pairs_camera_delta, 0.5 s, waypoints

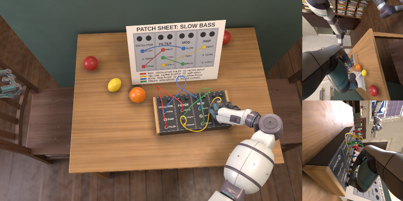R 296 12 1127, -13 -51 85, -99 5 -12, 0, tips 25 44 134, 27 68 136, 9 56 78. L -514 -76 994, 60 -23 77, -63 -73 27, 12, tips 24 -35 133, 26 -81 135, 9 -55 93. Base. Camera 1154, 0 -35 -94

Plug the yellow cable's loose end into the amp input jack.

R: position x=+1 y=+7 z=+13 thumb thumb_x=+1 thumb_y=+15 thumb_z=-8 index index_x=+3 index_y=-14 index_z=-8 middle middle_x=+0 middle_y=+0 middle_z=+0 | L: position x=+0 y=+0 z=+0 thumb thumb_x=+0 thumb_y=+0 thumb_z=+0 index index_x=+0 index_y=+0 index_z=+0 middle middle_x=+0 middle_y=+0 middle_z=+0 | base forward=+0 left=+0 turn_left=+0.0
